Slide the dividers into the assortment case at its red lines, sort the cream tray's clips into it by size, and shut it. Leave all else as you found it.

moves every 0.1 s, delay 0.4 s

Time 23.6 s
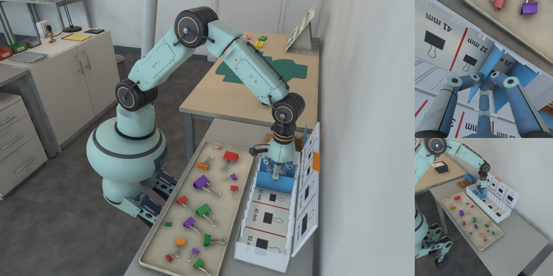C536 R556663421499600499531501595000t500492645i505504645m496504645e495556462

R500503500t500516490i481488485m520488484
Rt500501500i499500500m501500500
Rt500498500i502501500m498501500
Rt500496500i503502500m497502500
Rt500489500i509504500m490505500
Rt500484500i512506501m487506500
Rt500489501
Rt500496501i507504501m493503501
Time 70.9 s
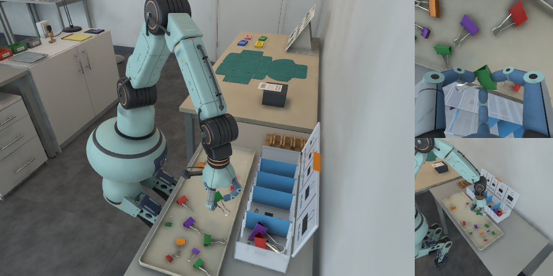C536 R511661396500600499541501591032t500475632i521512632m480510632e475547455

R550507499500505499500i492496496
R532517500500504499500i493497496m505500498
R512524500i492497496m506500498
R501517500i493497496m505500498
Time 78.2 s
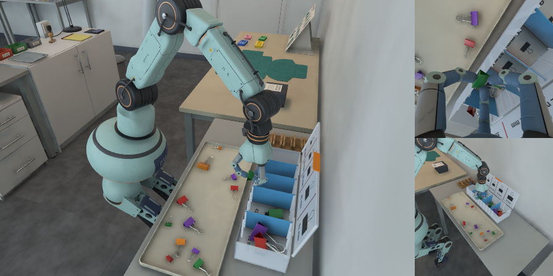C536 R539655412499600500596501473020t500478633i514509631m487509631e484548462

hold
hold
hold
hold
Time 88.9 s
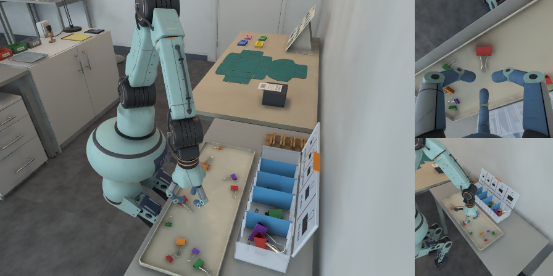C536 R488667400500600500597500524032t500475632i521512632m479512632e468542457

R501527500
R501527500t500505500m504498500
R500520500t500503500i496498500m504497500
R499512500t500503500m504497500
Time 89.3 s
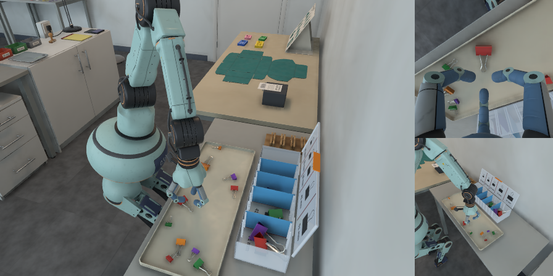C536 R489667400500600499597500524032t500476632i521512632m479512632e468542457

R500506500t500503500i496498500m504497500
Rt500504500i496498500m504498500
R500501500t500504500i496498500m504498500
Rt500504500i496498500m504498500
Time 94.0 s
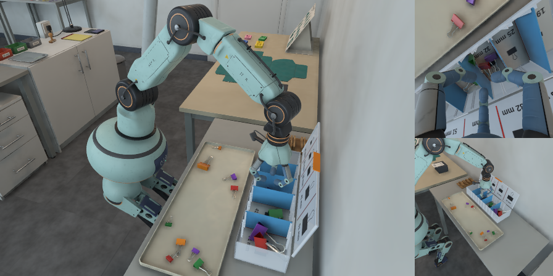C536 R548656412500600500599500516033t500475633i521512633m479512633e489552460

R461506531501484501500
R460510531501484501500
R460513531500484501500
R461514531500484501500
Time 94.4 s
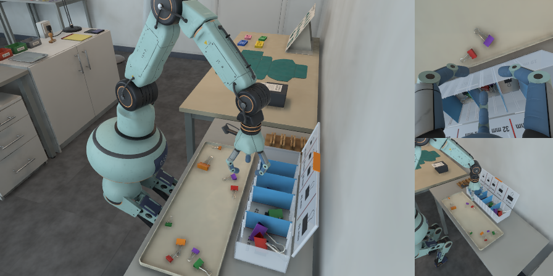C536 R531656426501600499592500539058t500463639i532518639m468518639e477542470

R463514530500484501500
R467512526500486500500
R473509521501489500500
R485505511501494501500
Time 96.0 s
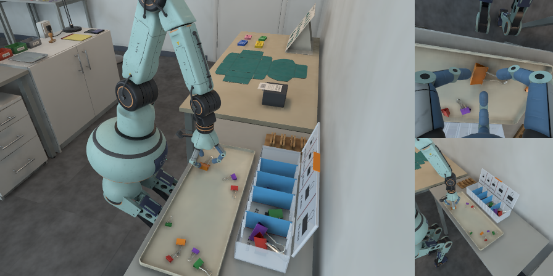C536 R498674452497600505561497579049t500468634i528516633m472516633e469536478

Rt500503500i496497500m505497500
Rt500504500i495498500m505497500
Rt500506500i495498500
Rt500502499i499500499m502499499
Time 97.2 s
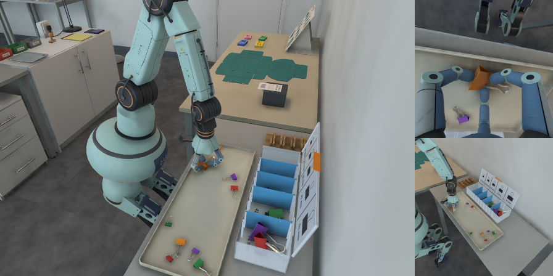C536 R498678452497600506561497579027t500473632i517511631m485510630e472538475

R526477462499510500500
R530480456499512500500
R530480456499512500500i497497498m502497498
R529480457498512500500t500504498m503497498
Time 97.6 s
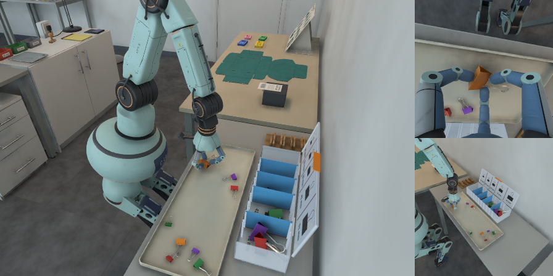C536 R500671449497600506563497578028t500473632i516511631m484510631e468536477

R530481457498512499500t500505498i496496498
R532484456498512499500
R532489457498511500500t500507498i494495497m505496498
R535494457498512500500i495495497
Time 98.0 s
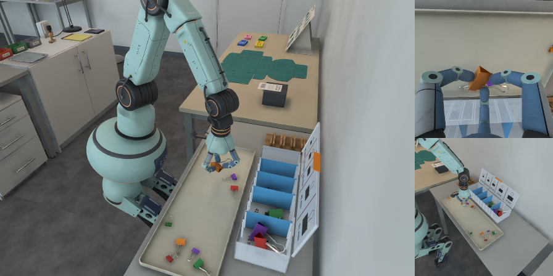C536 R512662431498600505575498567027t500473632i516511631m484510631e471538473

R537498458498512499500
R537502459498512499500i494495496
R534506462498511499500
R523517475498507499500
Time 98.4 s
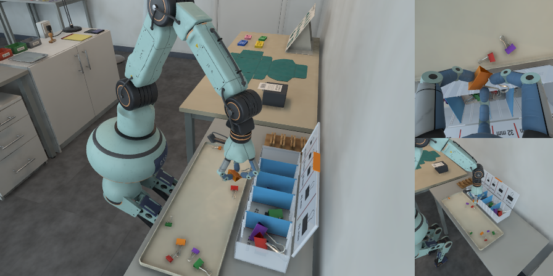C536 R526655412499600503585499552027t500473632i516511631m485510631e478544463

R510525489
R502518498
R500506500
hold
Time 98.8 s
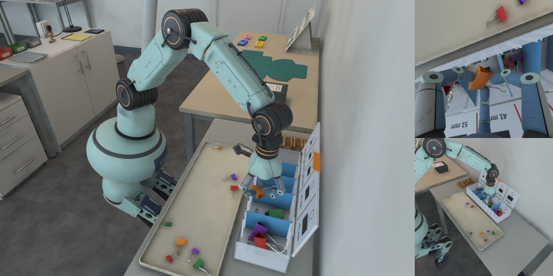C536 R541655394499600501593500536026t500474633i515511632m485511632e488557451

hold
R500499500t500505498i496496498
R500497500t500502499i499499499m501499499
R500491500t500499500i501501500m499501500
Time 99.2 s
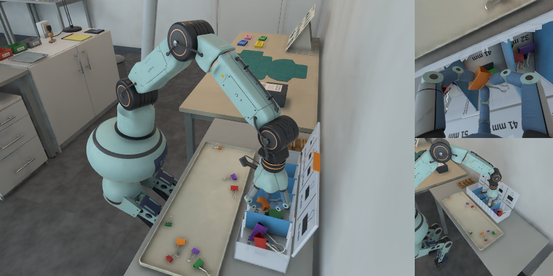C536 R544662391500600500594500534026t500474633i515511632m485511632e491561448

R500486500t500497500i503502500m497502500
R500490500t500494500i505503500m495502500
Rt500492502i512505501m488505501
Rt500496500
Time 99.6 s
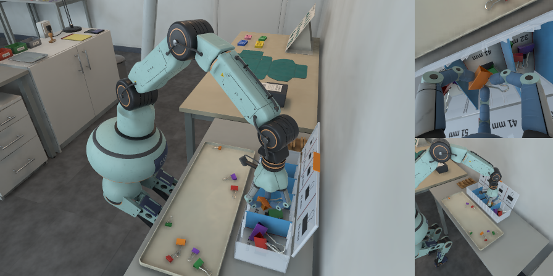C536 R544661391500600500594500534026t500474633i515511632m486511632e491561448

Rt500499500i507502501m492503501
Rt500501499
Rt500501500
hold
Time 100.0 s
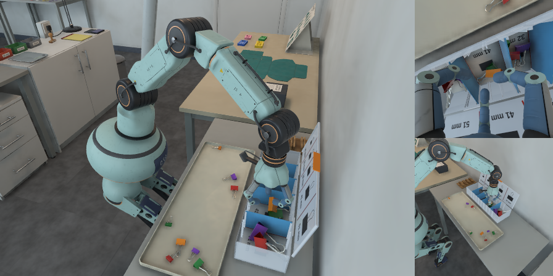C536 R544658391500600500594500534043t500467634i523515632m478514632e490560449

hold
hold
R484499494500501500500t500503499i498499500m502499500
R466499487t500502499i498498499m502498499
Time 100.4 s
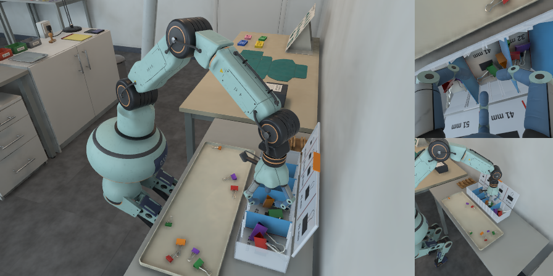C536 R544658391500600500594500534049t500467633i527516633m473516633e490560449

R454499483500502500500t500504499i495497498m505497498
R450498481t500499500i499499499m501499499
R449498480500502501500t500501500i497498499m503498499
R448499480500502501500t500498501i500500501m500500501
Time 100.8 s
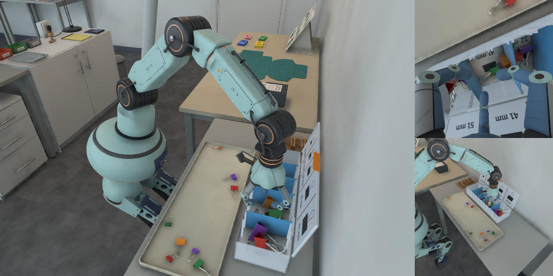C536 R539657390500600500594500533046t500469633i527516633m473516633e489559449

R448505480500502500500t500501499i497498499m503498499
R449511480500502500500t500501500i502501501m498501501
R450516481500502501500
R451518481499502501500
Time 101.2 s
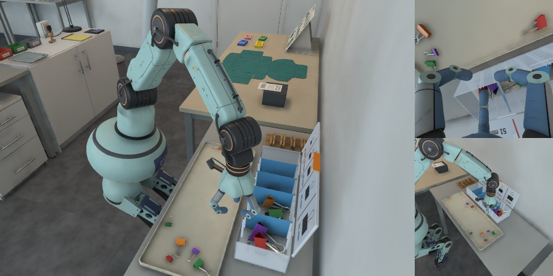C536 R517657381500600500595500530041t500470633i524514632m476514631e480554447

R457517484500502501500
R466513488
R481507493
R493503497
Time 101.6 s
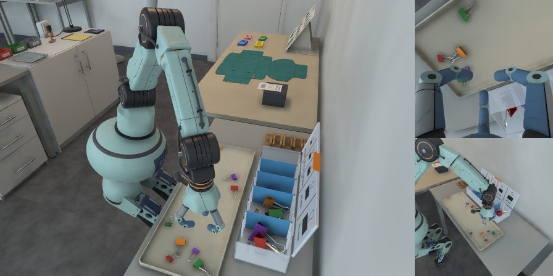C536 R495662373500600500596499528042t500470633i525514632m475514632e472552443

hold
hold
hold
R499513501t500506500i496498500m504498500
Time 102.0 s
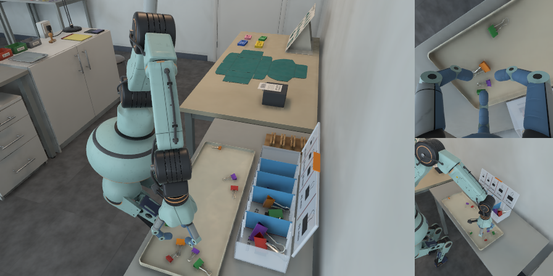C536 R483667369500600501596500526042t500471633i525515632m475514632e468554437

R498526502
R498527501500499500500t500505500i496498500m504498500
R499519500t500503500i496497500m504498500
R500512500t500502500i496497500m504498500
R500507500t500503500i496497500m504498500
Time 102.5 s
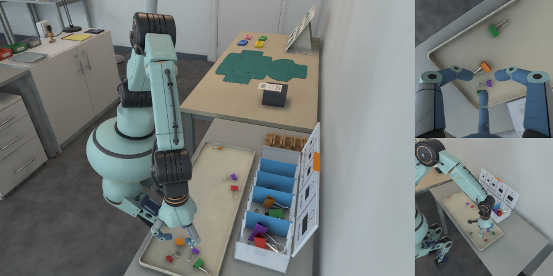C536 R483669369500600500596500526041t500472633i525514633m475514632e468555436

R500503500t500503500i496498500m504498500
Rt500503500i496498500m504497500
Rt500503500i496498500m504497500
Rt500504500i496498500m504497500
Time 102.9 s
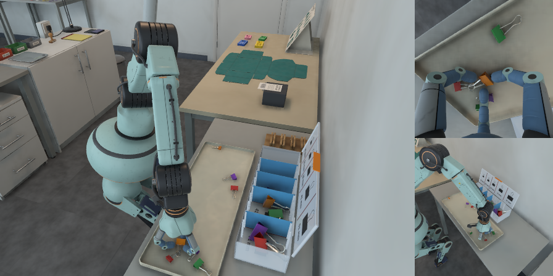C536 R482678369500600501596500527029t500478633i520511633m480512632e469559433

Rt500500499i499499499m501500499
Rt500501498i496498497m503499497
Rt500502498i494497496m504499497
Ri495497497
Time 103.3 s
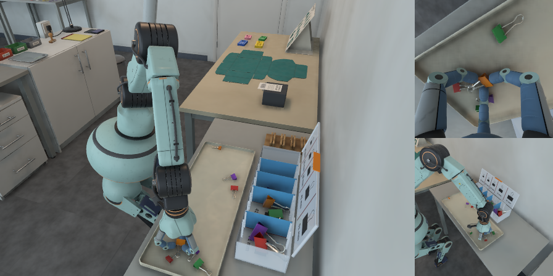C536 R482678369500600500596500527022t500480633i516509633m484509633e469559433

R500499501t500503499i494497498m504499499
R503487503500499500500
R507474509500496500500
R517475522499491500500i495497497m505499498
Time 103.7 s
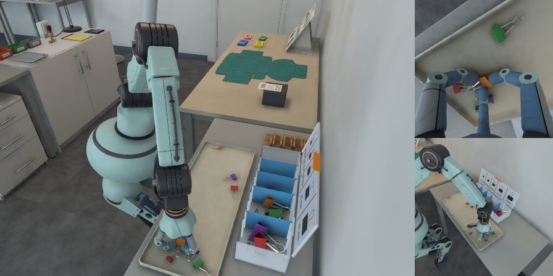C536 R482678369500600500596500527019t500481631i516509632m486507631e469559433

R527483535500486500500t500501500i497498497m503500498
R533487541500483500500
R533488542500483500500i496498497
R533488542501483500500m504500499
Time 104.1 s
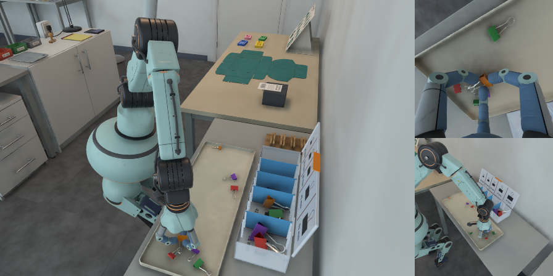C536 R484673371500600500595500530018t500482631i515508633m486507632e469556436

R533488542501482500500i495497497m504499498
R533488542501482500500i494497497m505499498
R533488542501483500500
R533488543501483500500
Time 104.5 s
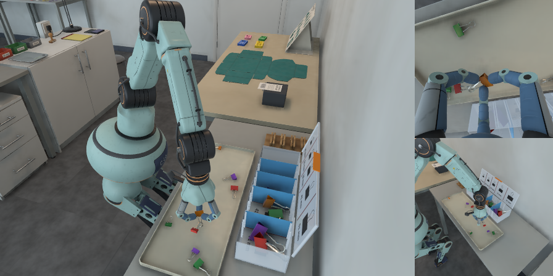C536 R497666388500600499586501551018t500482631i515508632m486508632e472548449

R534489543500483499500
R535489539500483499500i494498496m505499497
R538490537501482500500
R544494529501482500500
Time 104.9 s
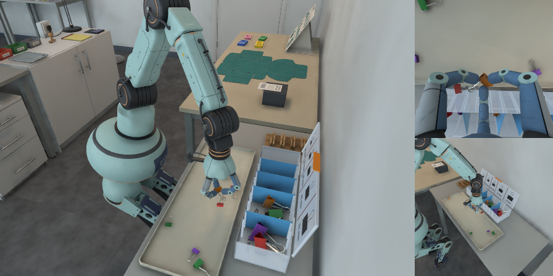C536 R511661406499600500569501572018t500482632i515508632m486508632e475543461

R549498522501482500500
R552500516501483499500
R550502513501484499500
R535510509500488499500
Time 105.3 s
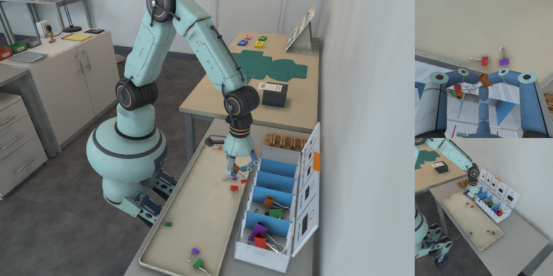C536 R527656423500600499548501588018t500482632i515508632m486508632e476541470

R520517505500493499500
R507512501
hold
R500500500
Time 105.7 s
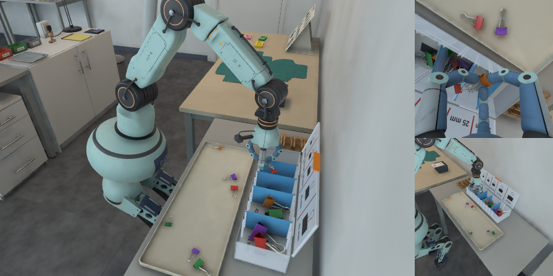C536 R548656431499600500524500597018t500482632i515508632m486508632e486547469

hold
Ri495498497m504499498
R500499500i498499499m501500499
R499497500t500499500i501501500m499501500
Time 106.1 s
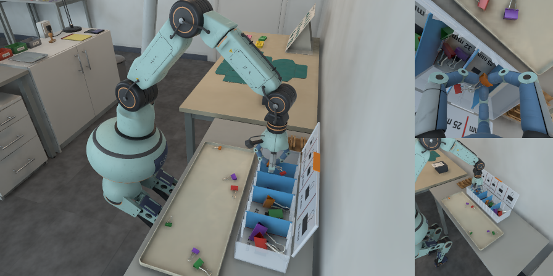C536 R554661432500600500518500598018t500482632i515508632m486508632e491551468

R500493500t500496500i503502500m497502500
R500491499t500494500i505503500m496502500
R500493499t500494500i506504500m493504500
hold
Rt500498501
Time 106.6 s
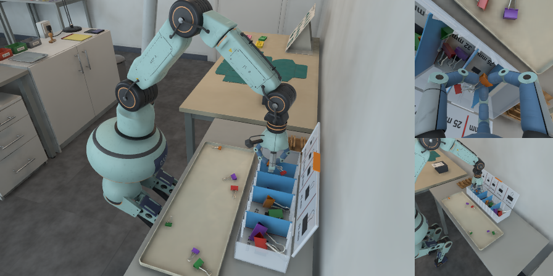C536 R554660432500600500518500598019t500482632i515508632m485508632e491551468

hold
hold
R485500502500503500500t500496500i504502500m497502500
R470499504500506499500
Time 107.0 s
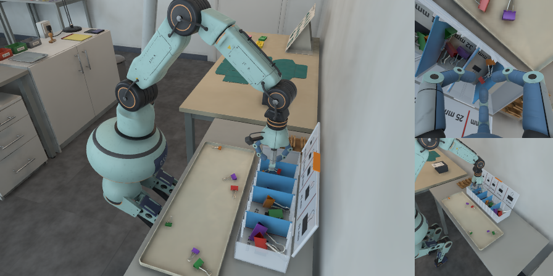C536 R554657432500600500518500598032t500475632i521512632m479512632e490550469

R459498504501508497500i503502500
R454499505501510497500
R453504505501511497500
R458511505501511498500
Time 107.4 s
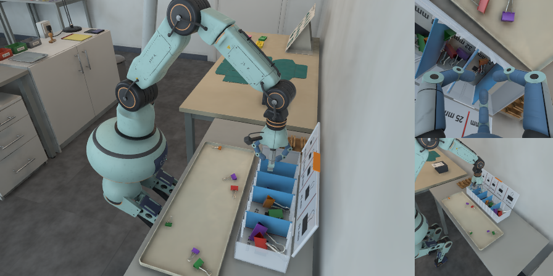C536 R551658432500600500520500598036t500474633i523513632m477513632e488548469

R472520503500509498500
R485525501500507499500
R494518500
R498506500500501500500
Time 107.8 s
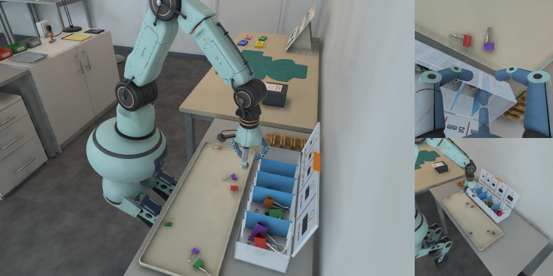C536 R532658435505600501533497594042t500471632i526515633m475514632e476540474

hold
R500500500
hold
hold
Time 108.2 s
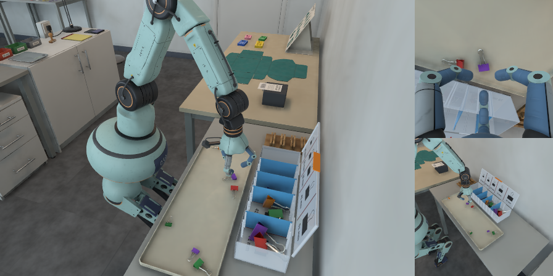C536 R524666436508600501543496590043t500471632i526515633m475514632e475540473

hold
R499514500t500502500i496498500m504498500
R498526499
R498526499t500506500i496498500m504498500
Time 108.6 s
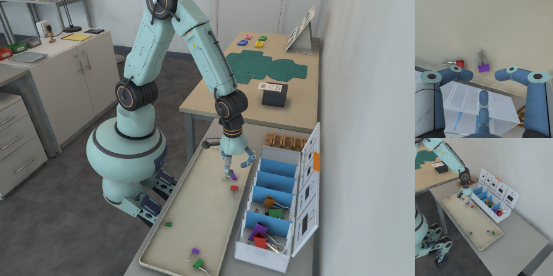C536 R524667436508600500543496590043t500471632i526515633m475514632e475540473

R499520500i496498500m504498500
R500513500t500504500i496498500m504498500
R500507500t500503500i496498500m504498500
Rt500503500i496497500m504498500
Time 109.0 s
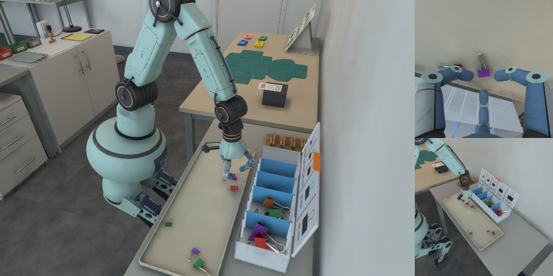C536 R524672435508600501543496590038t500472632i523513633m477513632e478542470

Rt500503500m504498500
Rt500503500i496497500m504497500
Rt500504500i496498500m504497500
Ri496498500m500499500
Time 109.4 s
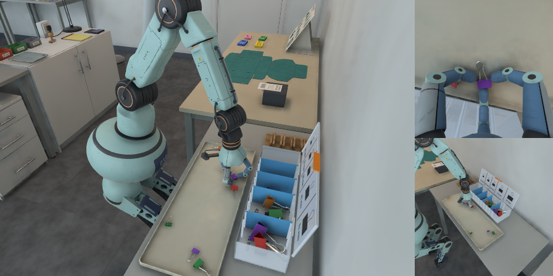C536 R523678435508600501543496590028t500477632i519511632m482511632e482545468

Rt500500499i499499500m502499499
Rt500501498i497498497m505497496
Rt500502498i496497497m506497496
R501499500t500504499i495497498m506497497
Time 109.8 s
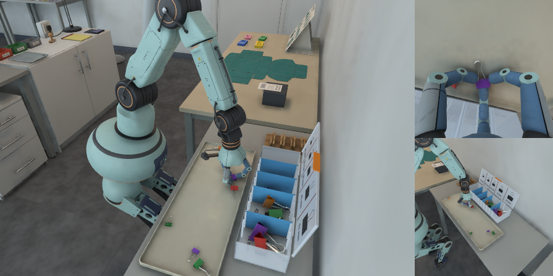C536 R523678435508600500543496590020t500481632i515509632m486508633e482545468

R501487500
R503473499
R508463499500500501500
R515458498500500502500m504496497
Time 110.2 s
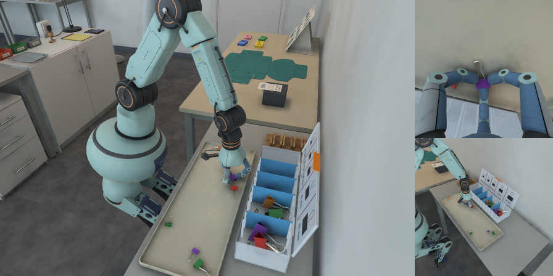C536 R523678435508600500543496590018t500481631i514508631m487508632e482545468

R525463497500500503500
R534472496500500503500
R541486495501500503500
R546495495
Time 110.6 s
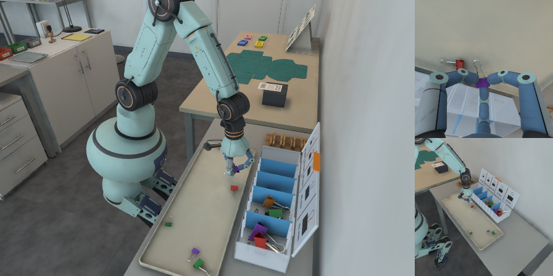C536 R526666435507600500543497590017t500481632i514508632m487508632e477541472

R547501494500499502500
R544503495499499502500
R530510497
R515516498
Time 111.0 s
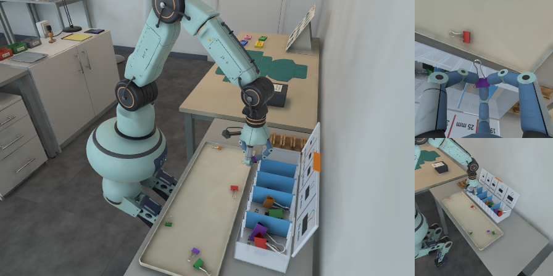C536 R541656433502600501543499590017t500481632i513508632m487508632e479542472

R505512499
R501505500
hold
hold
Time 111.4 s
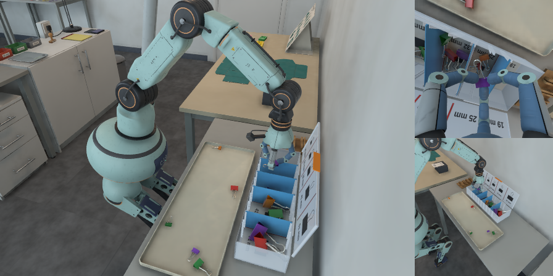C536 R557658431500600500542500591017t500481632i513508632m487508632e491551468

hold
hold
R500499500t500502499i499499499m502498499
R500497500t500501500i499500500m501500500
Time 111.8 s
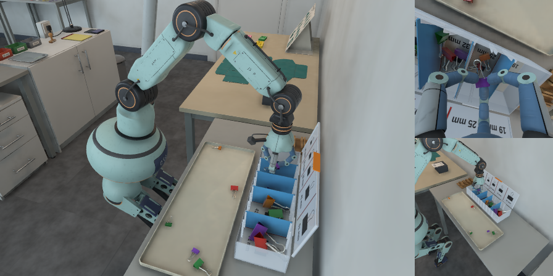C536 R557661431500600500542500591017t500481632i513508632m487508632e493553467

R500493500t500498500i502501500m498501500
R500491500t500495500i504502500m496502500
R500494500t500492500i508505500m491505500
Rt500494500
Rt500498500m495503500
R500500500
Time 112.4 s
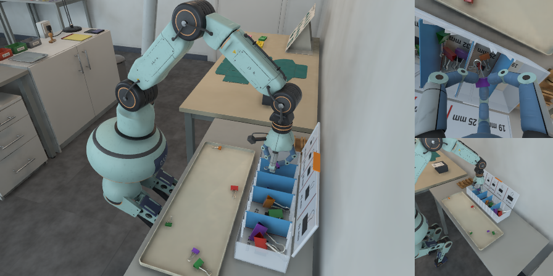C536 R557659431500600500542500591018t500481633i514508632m486508633e493552467

hold
R498500498t500499500i501500501m499501500
R488499490500502501500t500499500i501500500
R477499480499504501500
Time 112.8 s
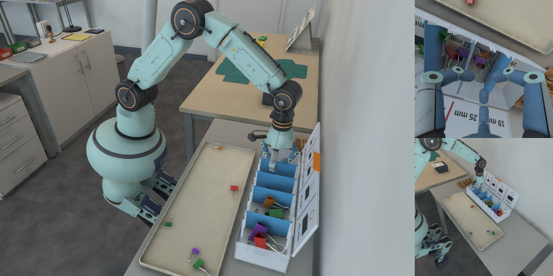C536 R557658431500600500542500591035t500474633i521513632m478513633e492552468

R467499471498506501500
R462498467498506502500
R461498466498506502500
R461498466498507502500
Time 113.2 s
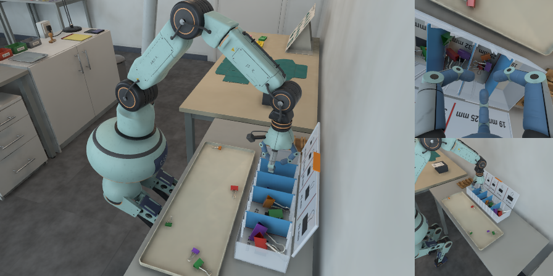C536 R555657429500600500543500590036t500474633i522513633m478513633e491551467

R461498466498507502500
R461499466498506502500
R459498465498506502500
R460499466498506502500
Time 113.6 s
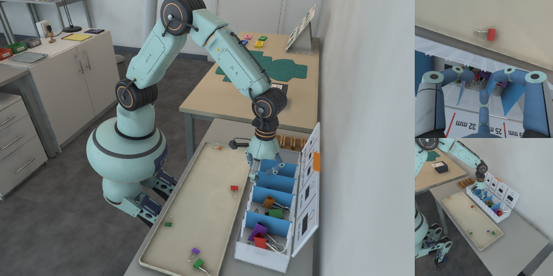C536 R540657415498600497551503586037t500473633i523513632m477514633e485548464

R461502466497506502500
R461506466497507502500
R461509466498507502500
R461511466498506502500
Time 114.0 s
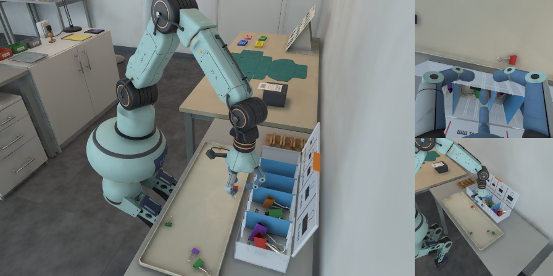C536 R522656401495600495559506580037t500473633i523513632m477514633e479546459

R461511466497506502500
R462511467497506502500
R461511467498507502500
R462511467498507502500
